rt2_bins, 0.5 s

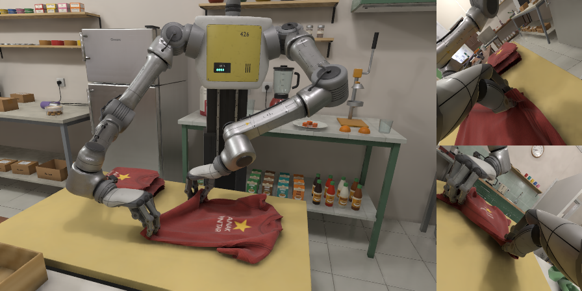R 619 -265 28, 17 47 -87, 29 81 50, 0, tips 17 42 135, 26 53 135, 8 53 136, -11 51 132. L 460 -147 28, -6 -16 -99, 33 93 -17, 0, tips 17 -39 135, 26 -53 135, 7 -54 137, -11 -51 132. Base. Camera 1266 -140 472, -95 7 -31, 7 100 2

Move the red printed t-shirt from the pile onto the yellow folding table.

0 129 129 128 128 128 128 255 128 128 128 128 128 128 128 128 128 128 128 128 128 130 128 128 128 128 254 128 128 128 128 128 128 128 128 128 128 128 128 128 128 128
